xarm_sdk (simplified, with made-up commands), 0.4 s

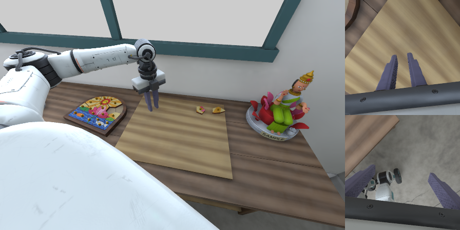R 321 -366 184, 0 0 -100, -42 -91 0, 128. L 446 383 72, 0 0 -100, 97 -25 0, 24. Base. Head 36 47. Camera 135 46 496, 55 40 -73, 58 -81 0
right.set_servo_cartesian([320.5, -365.9, 184.2, -179.9, 0.0, -25.1])
right.set_gripper_position(850)
left.set_servo_cartesian([445.8, 383.4, 72.3, -179.8, 0.0, 75.4])
left.set_gripper_position(159)
base.move(0.0, 0.0, 0.0)
head.move(35.6, 47.0)

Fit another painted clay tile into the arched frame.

right.set_servo_cartesian([320.6, -365.8, 184.1, -179.9, 0.0, -25.1])
left.set_servo_cartesian([516.9, 309.8, 72.4, -180.0, -0.1, 77.4])
head.move(35.5, 47.0)
